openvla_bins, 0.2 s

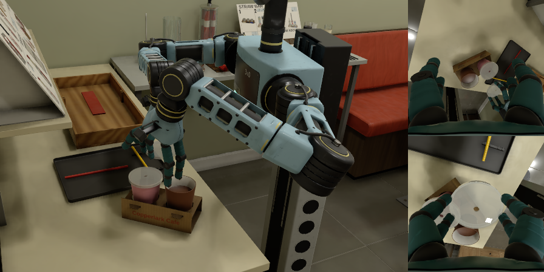R -122 31 1233, -5 88 47, 75 -28 60, 77, tips 19 -46 131, 19 47 132, -19 48 131, -19 -47 131. L -115 51 959, -33 72 61, -74 -60 31, 112, tips 19 65 131, 19 -66 132, -19 -66 131, -19 66 131. Base. Camera 769, 5 -88 -47

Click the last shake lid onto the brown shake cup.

145 142 98 129 124 127 142 128 128 128 128 128 128 128 128 128 128 128 128 128 128 128 128 128 128 255 128 128 128 128 128 128 128 128 128 128 128 128 128 128 128
